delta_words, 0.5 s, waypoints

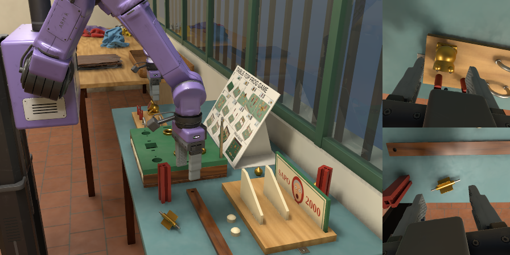R -7 481 886, 0 100 0, 43 1 -90, 69. L -166 544 1693, 0 100 0, 26 0 -97, 67. Base. Camera 653, 0 38 92, 100 0 0

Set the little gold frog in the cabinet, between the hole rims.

R right 0 tipaway 0 L right 1 down 74 away 1 tipaway 0 B500500500
